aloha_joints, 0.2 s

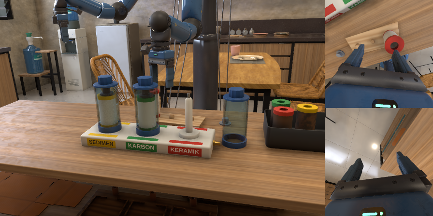R joints -7 35 79 0 -114 7, 620 -150 294, 0 0 -100, 0 100 0, 94. L joints 41 -3 108 0 -104 158, 335 440 153, 1 2 -100, 32 -95 -1, 78. Torso joints 830. Base. Camera 732 1419 409, -35 -88 -32, -92 39 -4
[0.718, -0.051, 1.883, -0.006, -1.812, 2.751, 0.83, -0.122, 0.616, 1.380, -0.001, -1.997, 0.121, 1.00, 0.830, 0.000, 0.000, 0.000]

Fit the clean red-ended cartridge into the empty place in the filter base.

[0.613, -0.047, 1.858, -0.001, -1.806, 2.827, 0.83, -0.122, 0.615, 1.382, 0.000, -1.997, 0.122, 1.00, 0.830, 0.000, 0.000, 0.000]
